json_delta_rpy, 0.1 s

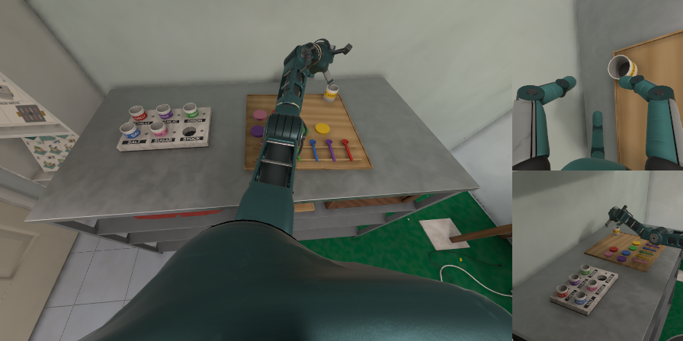R 738 -435 126, 38 -61 -70, -42 56 -72, 75, tips 0 -46 152, 40 23 153, -39 23 153. Base. Camera 98 -15 496, 53 -11 -84, -21 -98 0

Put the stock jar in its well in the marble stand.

{"arm": {"position": {"x": -5.0, "y": -17.1, "z": 1.3}, "rotation": {"roll": -1.2, "pitch": -1.4, "yaw": 1.3}}}
